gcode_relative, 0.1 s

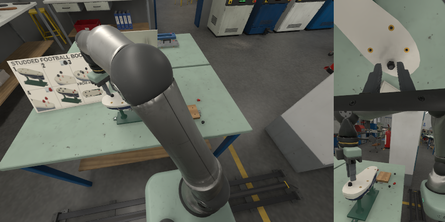R 494 330 206, 2 1 -100, -76 65 -1, 26. Camera 6 138 631, 60 -10 -79, -16 -99 0

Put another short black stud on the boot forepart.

G91 G1 X-6.5 Y-13.8 Z5.9 A0.2 B-1.7 C7.8 S26.4
